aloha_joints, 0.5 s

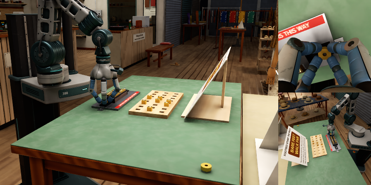R joints 36 -67 0 139 0 41 161, 409 33 37, 0 0 -100, -64 -77 0, 22, tips 0 -21 157, 21 0 157, 0 20 157, -20 0 157. Torso joints 578. Base. Camera 1358 -717 400, -68 69 -27, 71 70 0
[0.621, -1.166, -0.001, 2.430, 0.002, 0.712, 2.806, 0.14, 0.000, -0.021, 0.157, 0.021, 0.000, 0.157, 0.000, 0.020, 0.157, -0.020, 0.000, 0.157, 0.578, 0.000, 0.000, 0.000]

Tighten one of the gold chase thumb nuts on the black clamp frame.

[0.621, -1.166, -0.002, 2.428, 0.002, 0.714, 2.802, 0.19, 0.000, -0.024, 0.157, 0.024, 0.000, 0.157, 0.000, 0.025, 0.157, -0.025, 0.000, 0.157, 0.578, 0.000, 0.000, 0.000]
